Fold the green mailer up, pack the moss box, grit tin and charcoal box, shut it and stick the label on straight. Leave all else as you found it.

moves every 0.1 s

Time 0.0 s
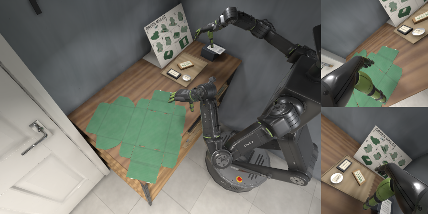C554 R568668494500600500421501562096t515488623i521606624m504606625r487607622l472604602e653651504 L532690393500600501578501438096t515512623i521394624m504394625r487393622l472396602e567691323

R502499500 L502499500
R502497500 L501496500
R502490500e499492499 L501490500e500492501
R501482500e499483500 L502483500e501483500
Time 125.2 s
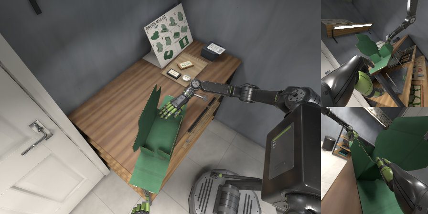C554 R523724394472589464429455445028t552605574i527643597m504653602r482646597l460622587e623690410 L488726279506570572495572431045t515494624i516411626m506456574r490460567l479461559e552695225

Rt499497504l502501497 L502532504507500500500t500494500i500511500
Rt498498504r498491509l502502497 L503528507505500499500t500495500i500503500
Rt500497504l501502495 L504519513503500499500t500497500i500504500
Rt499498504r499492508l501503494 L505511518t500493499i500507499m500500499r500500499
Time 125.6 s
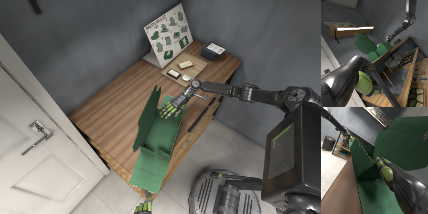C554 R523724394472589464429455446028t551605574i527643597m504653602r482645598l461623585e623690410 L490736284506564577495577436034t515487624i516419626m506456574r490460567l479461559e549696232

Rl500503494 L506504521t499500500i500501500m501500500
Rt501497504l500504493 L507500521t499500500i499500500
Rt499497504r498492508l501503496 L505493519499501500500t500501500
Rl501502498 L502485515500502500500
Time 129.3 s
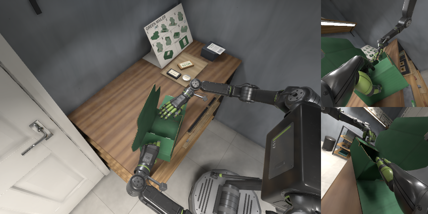C554 R522724394472589464429456446028t551605574i527643597m504653602r482647595l460621586e622690410 L499707338519582554473557423029t515482624i515421625m506456573r490460565l479461559e540693254

Rr498490511 L502506505482500506500i501506500m500500498r500500498
Rr498490510 L502507505482500506500m500500499r500500498l501500499
Rl502501500 L502508504482500506500t500496499m500500499
Rr498491509 L501508504482500505500t500496499i500501500
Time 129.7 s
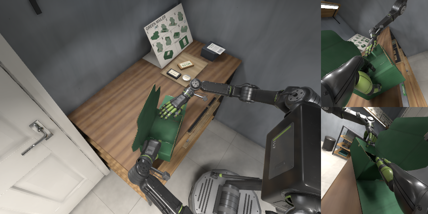C554 R522724394472589464429456446028t552605574i527643597m504653602r482645597l460621586e622690410 L499709339510595531469532411024t515480624i515425625m506456571r490460563l479460557e536689255

Rr498491509 L501508503482501505500
Rl502503498 L501506502483501506500t501497500
L500505502483500506500t501494500i500506500
Rt499497504l501503497 L500505501482500506500
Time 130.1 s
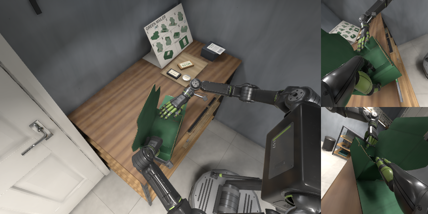C554 R523724394472589464429456446028t552605574i527643597m504653602r482645597l460622587e623690411 L500711339502600506467506406022t515478624i515426625m506456570r490460563l479460557e532683259

L499505500483500506500t501494500
Rt499498504 L499504499485500505500t500493499i500505499
Rt500498504l502500500 L499503498486500504500t500493499i500506500
Rt499498504 L499502498487500504500t501492498i501507499
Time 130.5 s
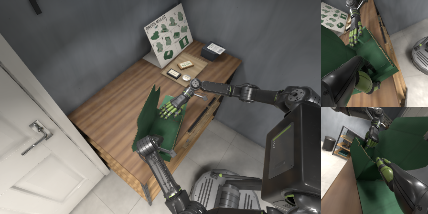C554 R523724394472589464429456446028t550605574i527643597m504653602r482645597l460623586e622690411 L499712338494598482467481407014t515473624i515430625m506457570r490460563l479460557e529679264

Rl502501499 L498501498489500504500t501493499i501508499
Rt498498504l502502498 L498501497492500503500t501492498i501509498
Rt498499504 L498501496495500502500t500492498i501510498m500500499l500500499
Rl502501499 L498501495497500501500t500492498i501511497r500499499
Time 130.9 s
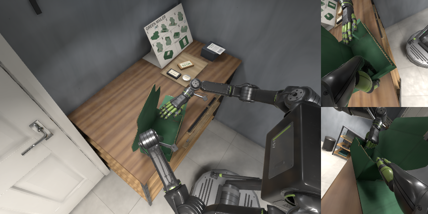C554 R523724395472589464429455446028t550606574i527643597m504653602r482645597l460623586e623690410 L499713337489595470468468411006t516467622i516434624m506457570r490460563l479460556e528676267

Rl502500499 L498501495497500501500t500493499i501512497
Rt499497504r498492509 L498501496t501493499i502512497
Rt497498505l502502497 Lt501492498i502512497m500500499r499500499
Rt500497505 Lt501490497i502511497
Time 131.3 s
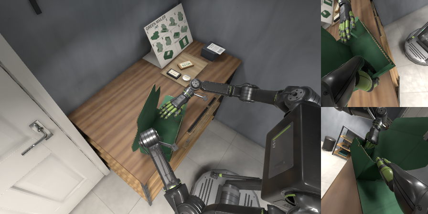C554 R523724395472589464429455446028t551606574i527643597m504653602r482646596l460623585e623690410 L498713336488594467469465412000t516463622i517441623m506456569r490459562l479460556e528676268

Rr498491509l501502497 Lt501488496i501512496l500499499
Rt500496505r498490510l501501498 Lt501487496i501514495r500500499
Rt500496505 L499500497t502486495i502515494
Rt501496505 L498499496506500497500t502485494i503516494m500501499
